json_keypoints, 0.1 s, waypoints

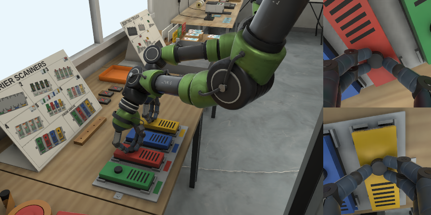R 494 -134 55, -2 -3 -100, -5 -100 3, 14, tips 0 -15 145, 12 17 146, -12 16 146. L 495 57 55, -4 -3 -100, 57 82 -4, 15, tips 0 16 145, 12 -16 147, -12 -15 146. Base. Camera 173 670 623, 28 -81 -52, -95 -32 0
{"right": {"points": [496.1, -130.9, 175.4, 494.8, -116.9, 54.9, 493.2, -151.3, 55.9], "thumb": [0.0, -15.3, 144.8], "index": [11.5, 16.6, 146.0], "middle": [-11.5, 16.0, 146.5]}, "left": {"points": [499.2, 59.9, 175.1, 504.7, 70.8, 54.5, 485.0, 42.5, 56.0], "thumb": [0.0, 16.0, 144.8], "index": [11.5, -16.1, 146.9], "middle": [-11.5, -15.3, 146.1]}, "base": [0.0, 0.0, 0.000]}

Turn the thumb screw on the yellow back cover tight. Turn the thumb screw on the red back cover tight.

{"right": {"points": [498.9, -134.0, 174.6, 503.3, -128.7, 54.3, 488.9, -143.5, 54.9], "thumb": [0.0, -6.4, 141.6], "index": [11.5, 10.0, 143.6], "middle": [-11.5, 7.6, 143.9]}, "left": {"points": [500.0, 55.0, 175.0, 506.7, 57.0, 54.7, 486.5, 52.4, 55.3], "thumb": [0.0, 6.8, 141.5], "index": [11.5, -7.0, 143.3], "middle": [-11.5, -8.2, 143.8]}, "base": [-0.4, 0.5, 0.000]}
